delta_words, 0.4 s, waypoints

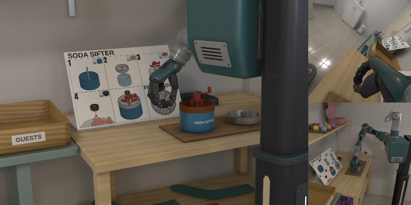R 22 338 1407, 1 100 0, -93 0 -38, 21, tips 15 26 124, 24 62 125, 6 61 125, -10 43 56, -22 42 51. Base. Camera 466, -1 23 97, 100 3 0

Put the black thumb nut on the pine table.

R down 65 near 3 cw 16 close 15t501516496i499494498m500493497r500499500l501500501 B500500500
